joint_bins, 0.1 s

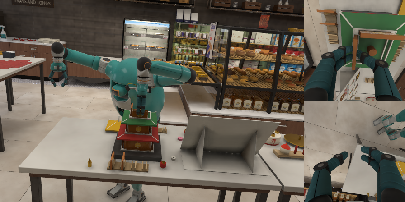R joints 111 76 -62 106 107 -103 -90, 473 -232 213, 0 0 -100, -85 53 0, 31, tips 0 -24 145, 12 23 146, -12 24 146. L joints 109 103 -69 97 -75 101 -119, 452 456 229, 4 2 -100, -77 -63 -4, 3, tips 0 11 145, 12 -9 146, -12 -9 146. Torso joints 411. Base. Camera 1332 1192 678, -75 -57 -32, -63 78 8

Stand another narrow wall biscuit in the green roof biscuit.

128 128 128 128 128 128 128 63 128 128 128 128 128 128 128 128 128 128 128 128 128 128 128 128 0 128 129 128 128 128 128 128 128 128 128 128 128 128
